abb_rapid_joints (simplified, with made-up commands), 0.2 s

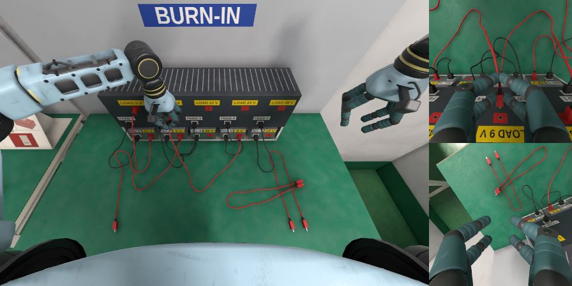R joints 103 80 -82 116 101 -108 -27, 391 -349 349, 0 0 -100, 42 91 0, 29, tips 19 -23 131, 19 22 131, -19 22 131, -19 -23 131. L joints 94 42 -97 100 92 -84 -34, 489 157 221, 3 -2 -100, 2 100 -2, 0, tips 19 3 129, 19 -6 130, -19 -11 130, -19 10 130. Torso joints 763. Base. Head 0 57. Camera 125 -1 650, 55 0 -84, 0 -100 0
T_ROB_R: MoveAbsJ [103.4,80.2,-82.2,116.0,101.3,-107.5,-27.4], v10, fine, tool0;
T_ROB_R: g_MoveTo 28.9;
T_ROB_R: Set_thumb [18.7,-22.6,130.9];
T_ROB_R: Set_index [18.6,22.5,131.2];
T_ROB_R: Set_middle [-18.6,22.2,131.0];
T_ROB_R: Set_ring [-18.6,-22.6,131.1];
T_ROB_L: MoveAbsJ [94.5,42.5,-96.9,99.7,91.8,-83.8,-34.3], v10, fine, tool0;
T_ROB_L: g_MoveTo 0.0;
T_ROB_L: Set_thumb [19.2,3.2,129.3];
T_ROB_L: Set_index [18.6,-5.8,129.9];
T_ROB_L: Set_middle [-18.6,-11.4,130.5];
T_ROB_L: Set_ring [-18.6,10.0,130.2];
Set_torso [763.0];
Set_base [0.0,0.0,0.0];
Set_head [0.0,56.6];

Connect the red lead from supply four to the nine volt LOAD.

T_ROB_R: MoveAbsJ [103.4,80.3,-82.2,116.1,101.3,-107.6,-27.4], v10, fine, tool0;
T_ROB_R: Set_index [18.6,22.4,131.2];
T_ROB_R: Set_middle [-18.6,22.3,131.0];
T_ROB_R: Set_ring [-18.6,-22.7,131.0];
T_ROB_L: MoveAbsJ [94.3,42.1,-96.9,98.9,91.4,-83.6,-34.6], v30, fine, tool0;
T_ROB_L: Set_thumb [18.8,-33.7,94.1];
T_ROB_L: Set_index [18.6,41.6,69.3];
T_ROB_L: Set_middle [-18.6,39.3,70.8];
T_ROB_L: Set_ring [-18.6,-39.5,70.6];
Set_base [0.1,0.0,0.0];
